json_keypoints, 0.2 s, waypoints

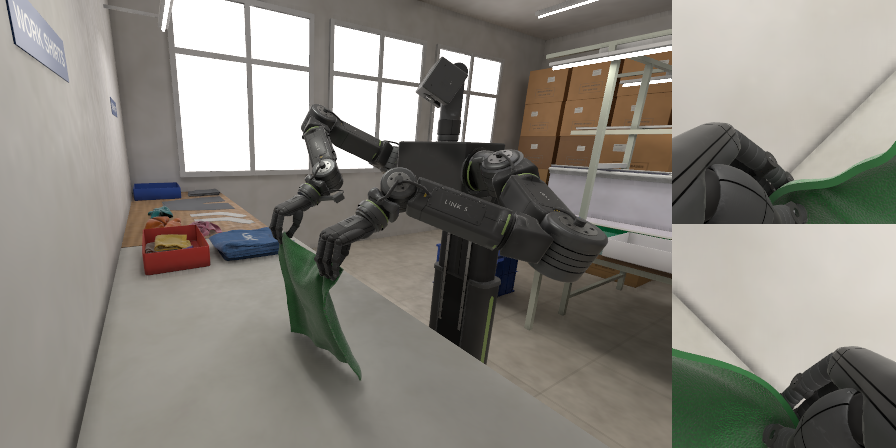R 567 -18 280, 23 2 -97, 97 8 23, 0, tips 15 38 102, 19 49 105, 3 45 104, -11 42 102, -23 44 92. L 567 215 281, 23 -2 -97, -97 9 -23, 0, tips 15 -36 104, 18 -48 106, 3 -44 104, -11 -40 102, -23 -42 92. Base. Camera 842 714 514, -49 -84 -24, -87 49 3
{"right": {"points": [539.6, -20.1, 396.5, 557.2, -19.1, 277.4, 576.6, -17.5, 281.9], "thumb": [15.1, 37.6, 102.4], "index": [19.1, 48.6, 105.4], "middle": [3.0, 44.8, 104.2], "ring": [-10.6, 41.6, 102.4], "little": [-23.1, 43.7, 92.1]}, "left": {"points": [539.2, 217.1, 397.3, 557.2, 215.5, 278.3, 576.6, 213.8, 282.9], "thumb": [14.6, -35.5, 103.6], "index": [17.9, -48.1, 106.0], "middle": [3.1, -44.1, 104.0], "ring": [-10.5, -40.0, 102.3], "little": [-23.5, -42.4, 92.0]}, "base": [0.0, 0.0, 0.000]}

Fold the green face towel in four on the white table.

{"right": {"points": [643.8, -21.7, 317.3, 651.4, -20.9, 197.1, 671.1, -19.2, 200.1], "thumb": [14.9, 51.4, 95.5], "index": [17.3, 36.0, 100.5], "middle": [3.3, 42.6, 103.1]}, "left": {"points": [643.2, 215.6, 317.7, 650.8, 215.1, 197.5, 670.5, 213.3, 200.5], "thumb": [15.4, -53.2, 95.5], "index": [16.4, -35.3, 100.5], "middle": [3.5, -40.7, 102.3], "little": [-23.4, -42.3, 92.0]}, "base": [0.2, -0.1, 0.000]}
